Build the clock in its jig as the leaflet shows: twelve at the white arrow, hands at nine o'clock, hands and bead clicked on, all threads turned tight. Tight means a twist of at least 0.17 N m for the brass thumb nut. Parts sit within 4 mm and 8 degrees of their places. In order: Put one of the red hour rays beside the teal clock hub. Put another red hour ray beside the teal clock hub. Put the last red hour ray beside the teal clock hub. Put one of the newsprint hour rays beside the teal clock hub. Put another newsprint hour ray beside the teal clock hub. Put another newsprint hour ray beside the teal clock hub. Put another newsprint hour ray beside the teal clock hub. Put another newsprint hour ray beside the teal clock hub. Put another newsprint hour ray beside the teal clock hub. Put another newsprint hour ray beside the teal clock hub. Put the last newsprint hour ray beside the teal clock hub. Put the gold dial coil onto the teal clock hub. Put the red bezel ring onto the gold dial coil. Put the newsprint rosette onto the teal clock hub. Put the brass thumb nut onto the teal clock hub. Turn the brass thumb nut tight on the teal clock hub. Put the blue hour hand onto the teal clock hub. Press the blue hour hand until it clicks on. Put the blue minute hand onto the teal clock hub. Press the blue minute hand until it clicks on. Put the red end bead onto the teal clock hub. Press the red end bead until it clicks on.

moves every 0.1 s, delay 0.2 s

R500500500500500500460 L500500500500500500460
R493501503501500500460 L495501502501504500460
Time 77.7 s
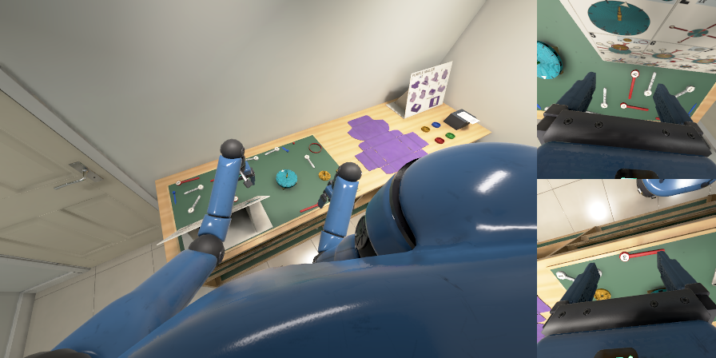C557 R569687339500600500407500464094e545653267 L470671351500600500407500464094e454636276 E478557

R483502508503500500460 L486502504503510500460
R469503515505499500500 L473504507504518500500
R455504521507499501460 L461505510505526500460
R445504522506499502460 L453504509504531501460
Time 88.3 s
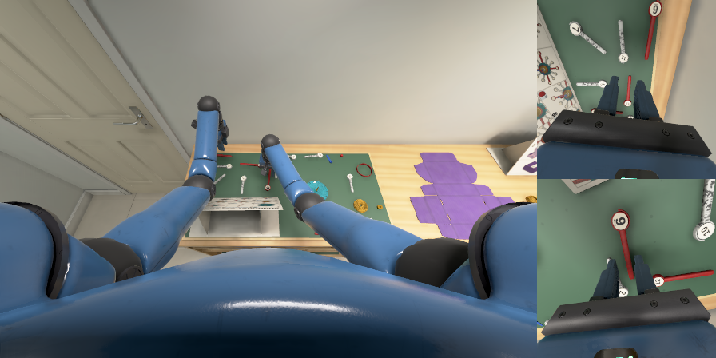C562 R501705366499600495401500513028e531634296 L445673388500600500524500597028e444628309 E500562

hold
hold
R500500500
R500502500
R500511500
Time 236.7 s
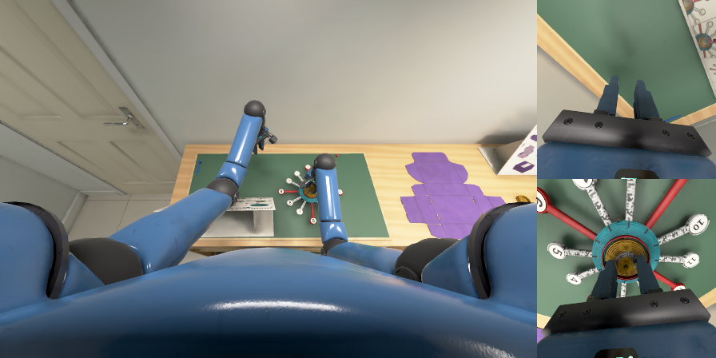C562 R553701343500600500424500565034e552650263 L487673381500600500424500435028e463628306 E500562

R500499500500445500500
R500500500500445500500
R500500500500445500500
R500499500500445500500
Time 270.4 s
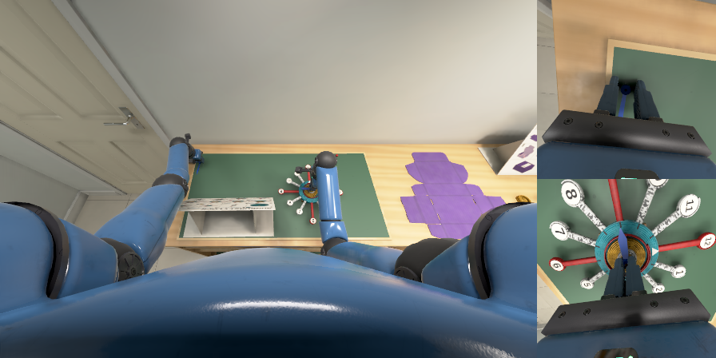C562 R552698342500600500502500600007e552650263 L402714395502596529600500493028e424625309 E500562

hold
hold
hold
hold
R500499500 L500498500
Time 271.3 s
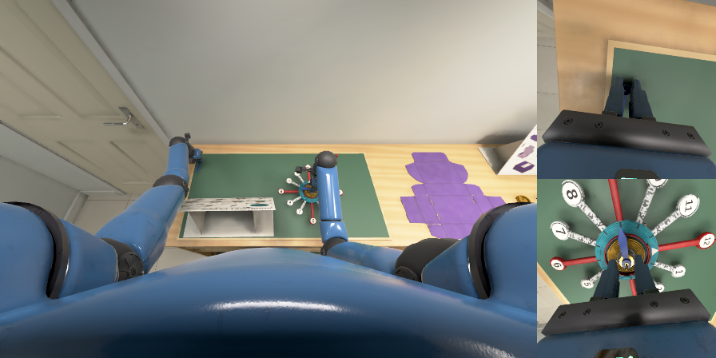C562 R552696342500600500502500600027e552650263 L402712395502596529600500493015e424626307 E500562

R515479510501512500500 L546485490490526503500
R528484516500522500500 L558490488488534503500
R542490519499531500500 L564493486488538502500
R552493521499538500500 L565493484488539501500
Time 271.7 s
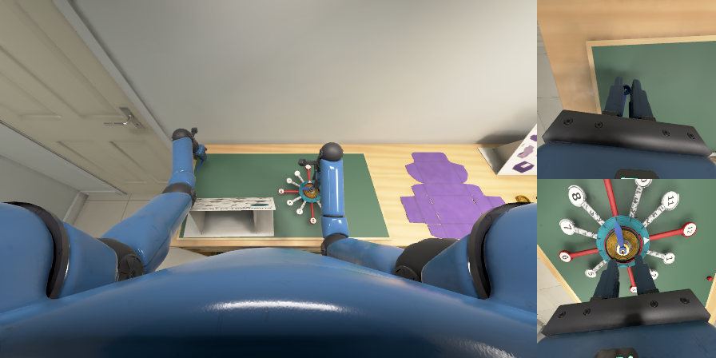C562 R557684346500600502516498599027e554649270 L418703392505598518593501464015e433631305 E500562

R555490521499540500500 L565492483490538501500
R554485521500539500500 L564489484492537500500
R554484521501539499500 L563487484494536498500
R555485519500539499500 L562485484495535497500
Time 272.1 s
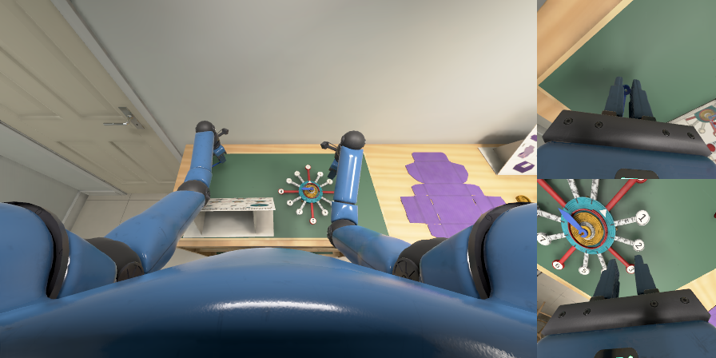C562 R576681353500600500560500580027e559646278 L442700385507600500564495423015e441630306 E500562

R554484518500539499500 L562485483496534497500
R553482518500538499500 L562484483497534497500
R548481516500534500500 L561484481497534496500
R540483512501529500500 L560484479497533496500
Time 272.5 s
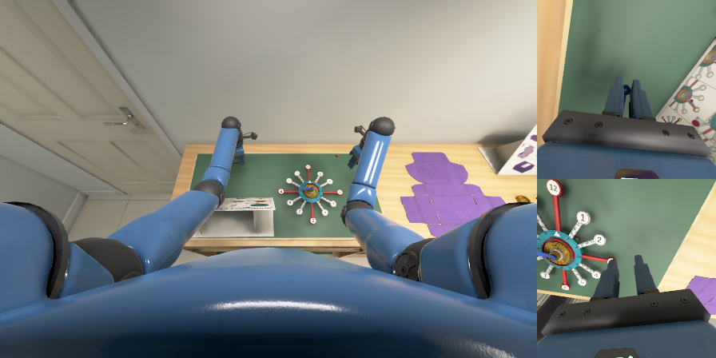C562 R603673362500600499597500525027e574635294 L473693377506599488508487401015e456630305 E500562

R529494509501521500500 L559483478497533496500
R520505506501514499500 L558483477497534496500
R510512503500508499500 L557484475496534495500
R503514501 L557483475496534495500
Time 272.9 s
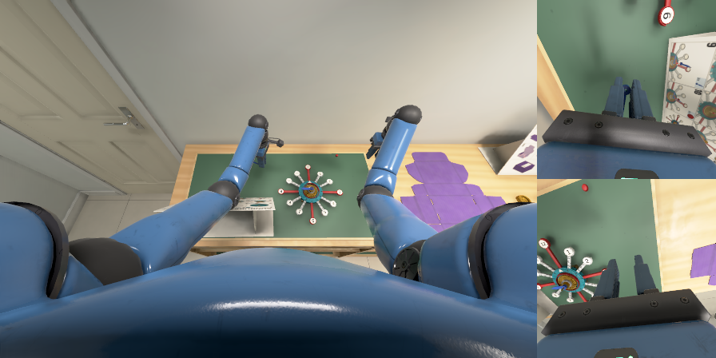C562 R619669367499600500599501486027e582628300 L499685367503598481458484411015e469628304 E500562

R500509500 L557482475497534494500
L557481475497534492500
L556481473497534491500
L554481473497533491500
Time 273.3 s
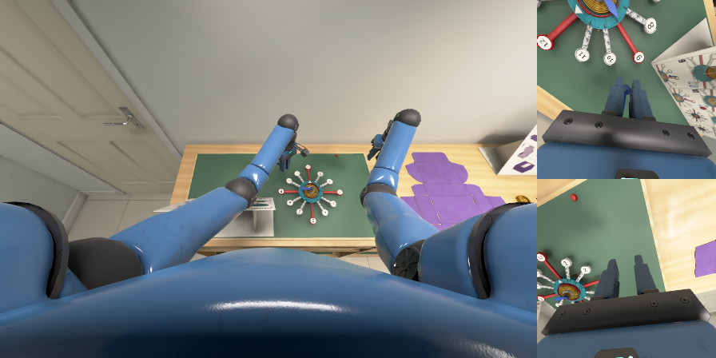C562 R621673368500600499598500481027e582628299 L521679357500597476421485440015e479623303 E500562

L547483475498528492500
L538485479498523493500
L527489485498517495500
L516493491499510496500
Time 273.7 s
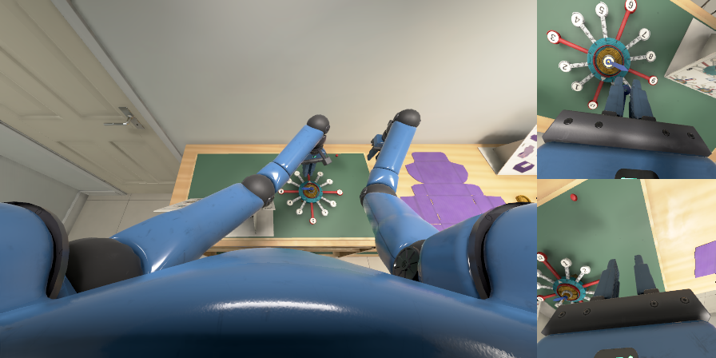C562 R621673368500600500598500481027e582628299 L544671346499596472401494485015e492616302 E500562

L507497495500505498500
hold
hold
hold
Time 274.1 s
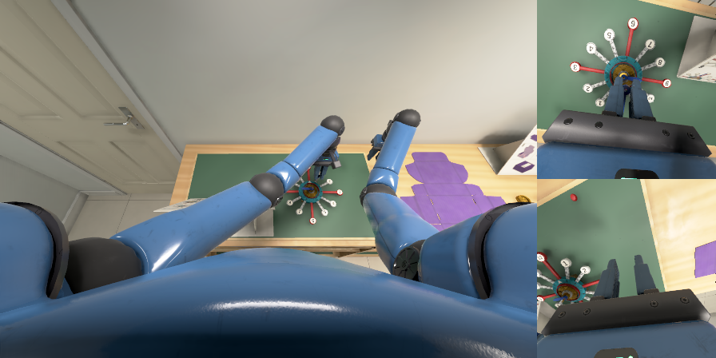C562 R621673368500600500598500481027e582628299 L552668340499596471400500503015e497612301 E500562

hold
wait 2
L499499500
hold
hold
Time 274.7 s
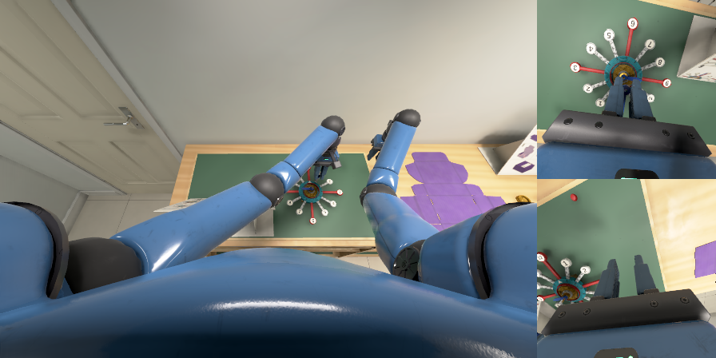C562 R621673368500600500598500481027e582628299 L552668341499596471400500503015e497612301 E500562

hold
R500502500 L500502500
R500508500e500508499 L500508500e499509500
R500516499e500518499 L499516500e499518500
R500522499e500522499 L499522500e499522500
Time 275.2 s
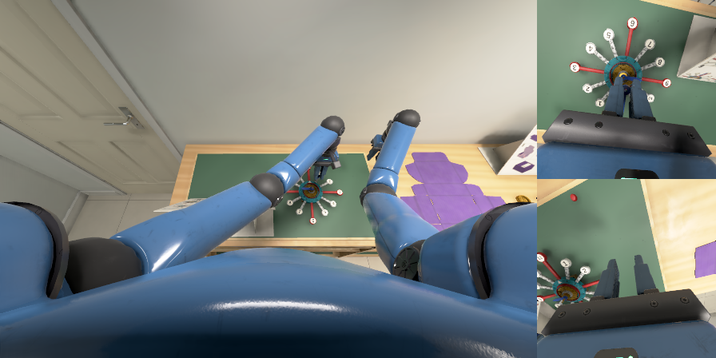C562 R621674368500600500598500481027e582628299 L552668341499596471400500503015e497612301 E500562

R500526501e500521499 L500525500e500520500
R500524500e500520499 L500524500e500520500
R500520500e500520500 L500520500e500520500
R500518500e500521500 L500518500e500520500
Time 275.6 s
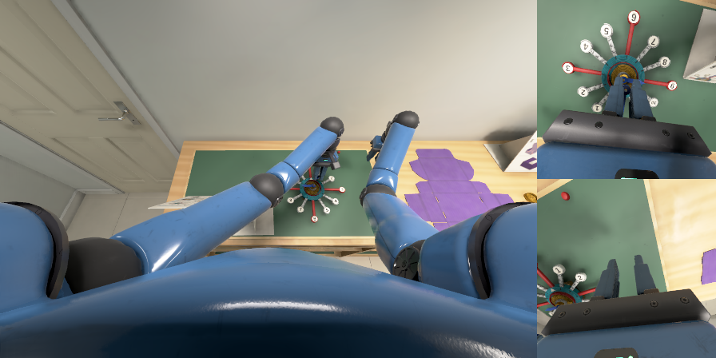C562 R621675368500600500598500481027e582627299 L552670340499596470400500503015e497611301 E500562

R499517500e500521500 L500518499e500521500
R499513500e500520500 L500514499e500521500
R500506500e501512500 L500506500e500512500
L500501500
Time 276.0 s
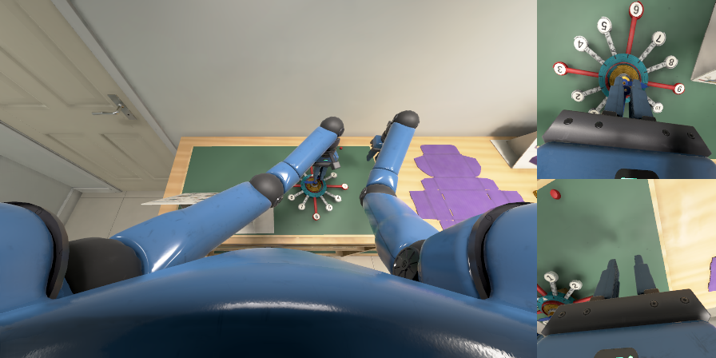C562 R621674368500600500598500481027e582628299 L552668341499596471400500503015e497612301 E500562

hold
hold
hold
L500505500
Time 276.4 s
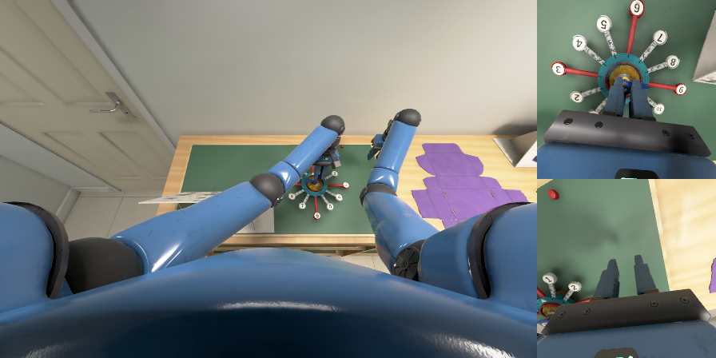C562 R621673368500600500598500481027e582628299 L552668341499596471400500503015e497612301 E500562

L500508500
L500506500
R500500499
hold
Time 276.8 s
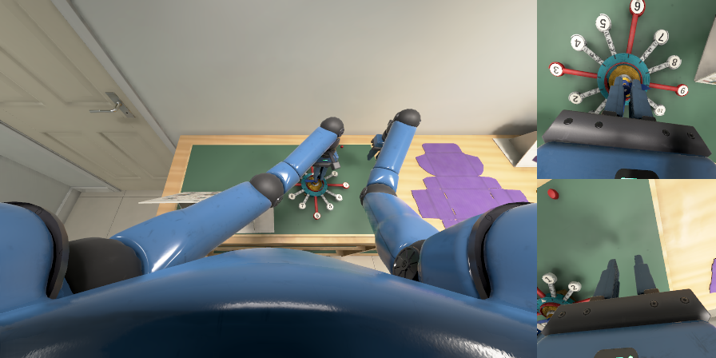C562 R621673368500600500598500481027e582628299 L552670341499596471400500503015e497612301 E500562

hold
L500501499500501500500
L500503499500502500500
L500504499500502500500
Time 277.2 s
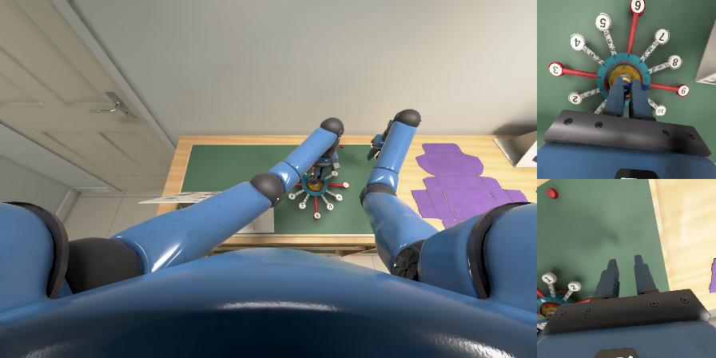C562 R621673368500600500598500481027e582628299 L552670341499596471400500503015e497612301 E500562

L499505499
L499505499
L500504500
L500502500
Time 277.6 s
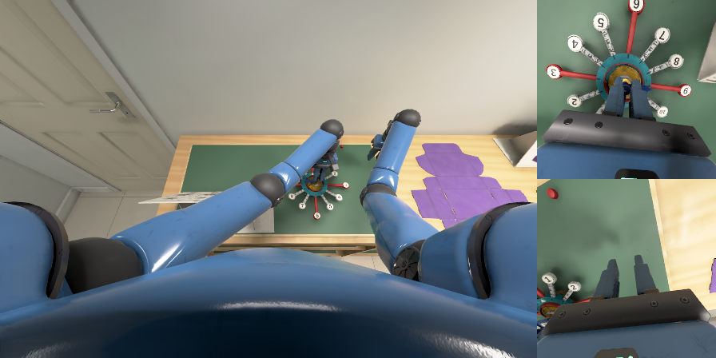C562 R621673368500600500598500481027e582628299 L552672340498596471400500506015e497612301 E500562

hold
hold
hold
L500505500
L500509500
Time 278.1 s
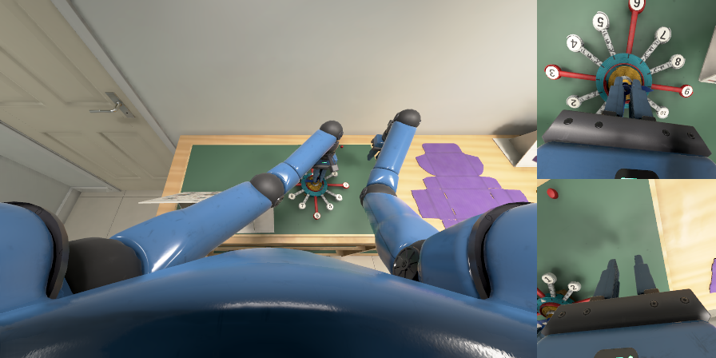C562 R621673368500600500598500481027e582628299 L552673340498596471400500506015e497612301 E500562

L499506500
hold
hold
L500500500500500500510
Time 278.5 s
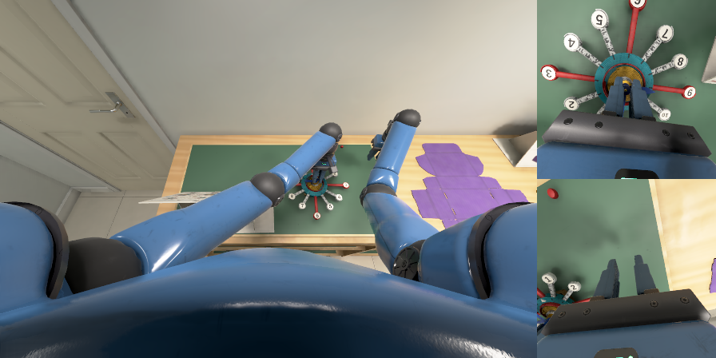C562 R621673368500600500598500481027e582628299 L552675340498596471400500506015e497612301 E500562

L500500500500500500509
hold
hold
hold
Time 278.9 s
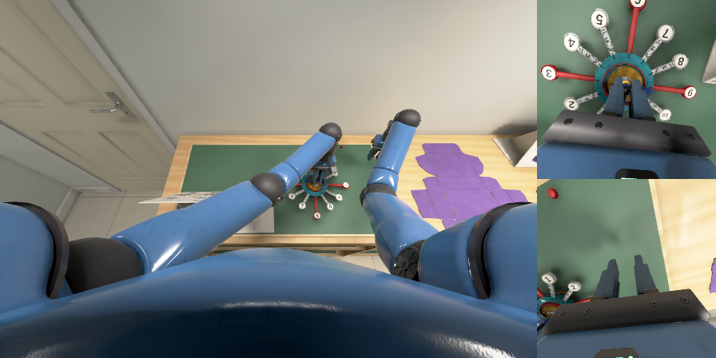C562 R621673368500600500598500481027e582628299 L552675340498596471400500506015e497611301 E500562

hold
L500499500
L500495502
L501491505
L501493504
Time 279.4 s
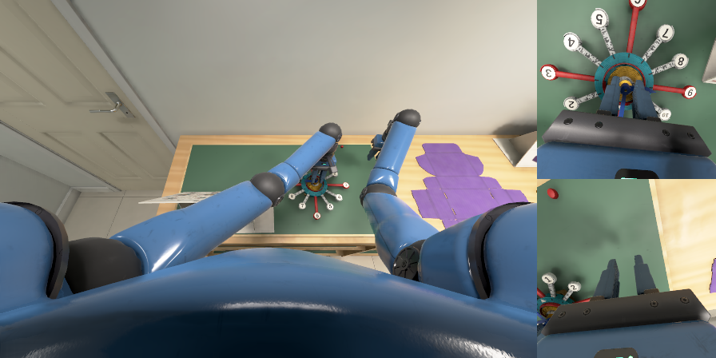C562 R621673368500600500598500481027e582628299 L552675340498596471400500506024e497611301 E500562

hold
hold
L500499500500500500485
hold
hold
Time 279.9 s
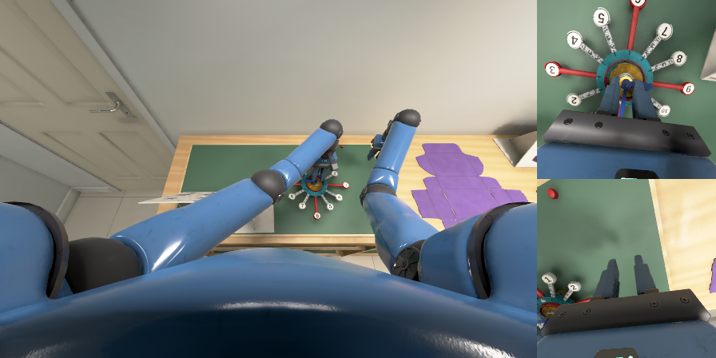C562 R621673368500600500598500481027e582628299 L553673342498596471400500506024e498610302 E500562

hold
hold
hold
hold
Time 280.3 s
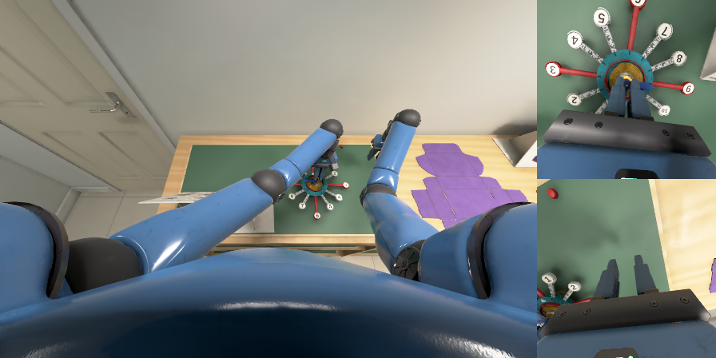C562 R621673368500600500598500481027e582628299 L553673342498596471400500506007e498609302 E500562

L500503500
L500505500
L500504500
L500502500
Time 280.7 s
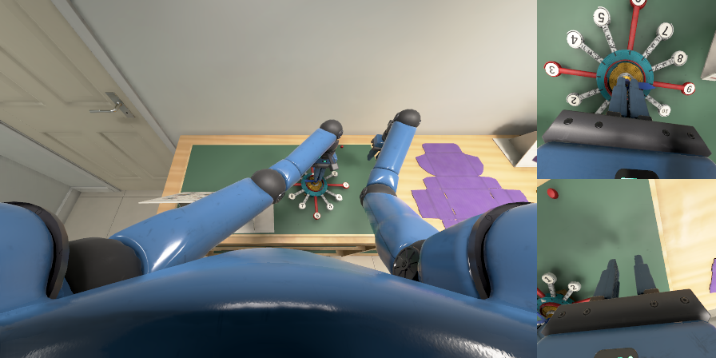C562 R621673368500600500598500481027e582628299 L553674342498596470400500506008e498609302 E500562

hold
hold
L499505499
L499509499
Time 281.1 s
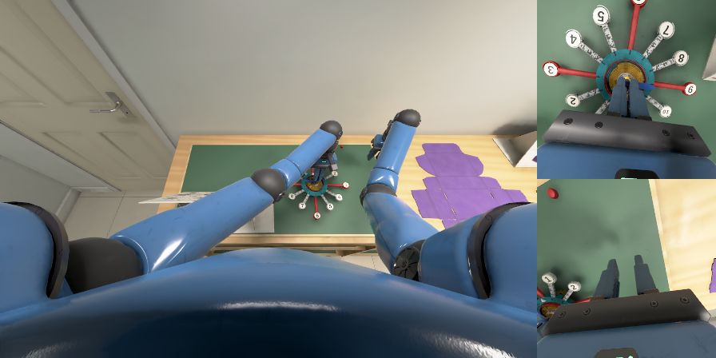C562 R621673368500600500598500481027e582628299 L553674342498596471400500506008e498609303 E500562

L499512499
R500501501 L499515499
L499515499
L499514499
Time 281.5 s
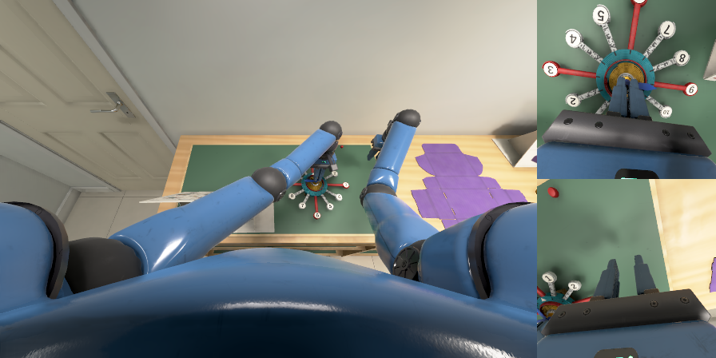C562 R621673368500600500598500481027e583628301 L553675343499596471400500506008e499607304 E500562

L499509499
L499505499
L499502499
L499500499
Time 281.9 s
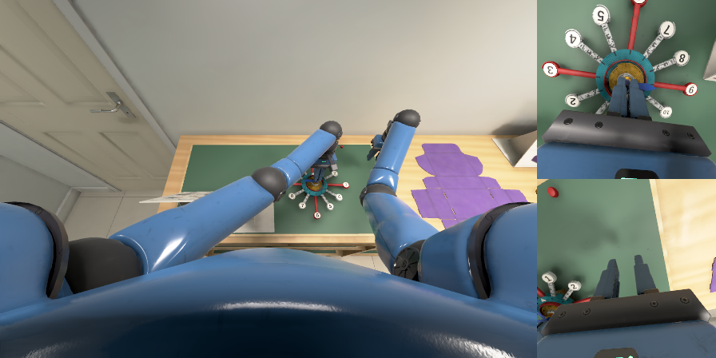C562 R621673368500600500598500481027e582628300 L553675343498596471400500506008e499608304 E500562

L500499499
hold
L500500500
hold
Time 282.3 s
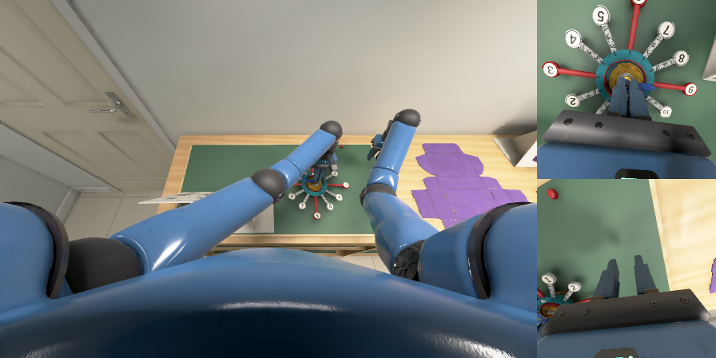C562 R621673368500600500598500481027e582628299 L553675342498596471400500506008e498609302 E500562

hold
R493502510502498500500 L499489500500500500520
R486504523504496500500 L498477501
R477505537506494500500 L493470508502498500500
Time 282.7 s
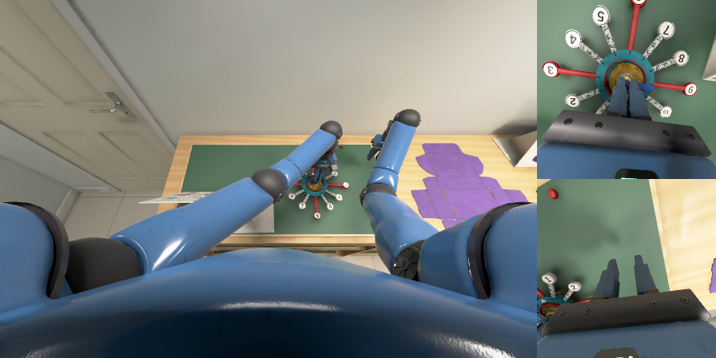C562 R621673368500600500598500482027e582628299 L553674342498596470400500506008e498609303 E500562

R469506548509493499500 L485470518504497501500
R466503554513492499500 L474475531507494501500
R467501554515492499500 L464481541509492502500
R473506544514494499500 L460482545510491501500
